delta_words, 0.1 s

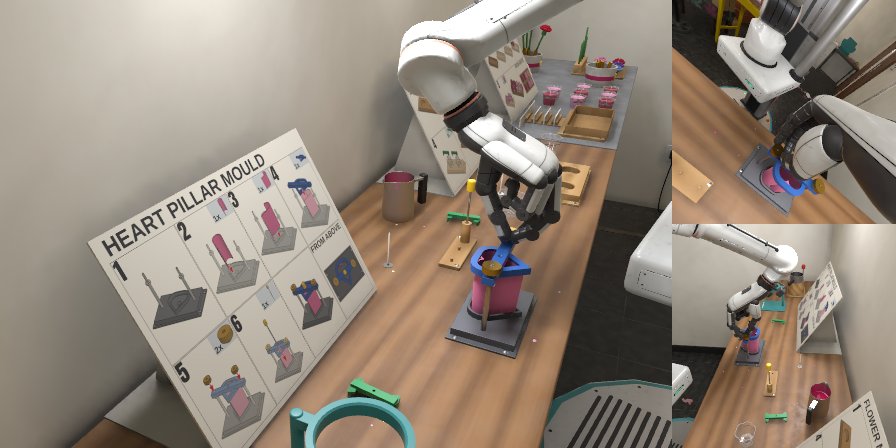R 270 426 807, 2 100 1, 95 -2 -30, 0, tips 9 58 172, 34 85 178, 8 74 173, -15 61 79, -31 60 72. Base. Camera 560, 0 46 89, 100 0 0

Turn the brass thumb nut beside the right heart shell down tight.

R left 1 away 6 tipnear 1 cw 1 tipleft 1 close 1t515521493i497481494m500493498r500501500l501500500 B500500500
